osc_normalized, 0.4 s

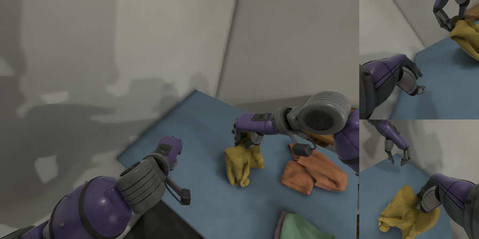R 445 -135 133, 1 1 -100, 51 86 1, 1, tips 15 33 124, 21 51 126, 3 48 126, -12 47 122. L 392 59 93, 26 -3 -97, -96 13 -26, 27, tips 15 -26 124, 21 -68 125, 4 -68 125, -13 -68 122. Base. Head 8 48. Camera 152 11 544, 66 9 -74, 14 -99 0

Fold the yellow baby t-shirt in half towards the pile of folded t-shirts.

[-0.032, -0.057, 0.202, 0.097, -0.059, -0.015, 1.00, 0.000, 0.000, 0.000, 0.000, 0.000, 0.000, 0.000, 0.000, 0.000, 0.000, 0.000, 0.000, 0.000, 0.000, 0.000, 0.000, 0.000, 0.000, 0.44, 0.000, 0.000, 0.000, 0.000, 0.000, 0.000, 0.000, 0.000, 0.000, 0.000, 0.000, 0.000, 0.000, 0.000, 0.000, 0.000, 0.000]
